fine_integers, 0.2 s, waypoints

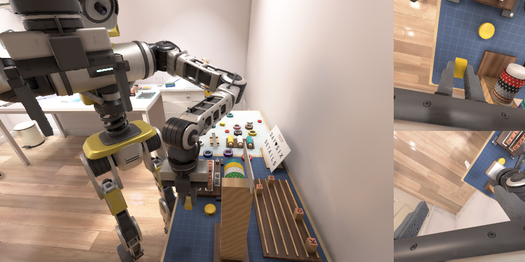R 387 -115 410, 0 0 -100, 0 100 0, 110. L 430 24 124, 0 0 -100, 71 70 0, 17. Base. Camera 708 -143 526, -69 52 -51, 63 78 -5
38678,-11534,41027,-7,-31409,-11,11000,43041,2445,12385,12068,28964,42,1685,0,0,0

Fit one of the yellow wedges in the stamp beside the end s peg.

38694,-11532,41019,-12,-31405,-8,11000,43066,2438,12966,12078,28973,39,0,17,1,0
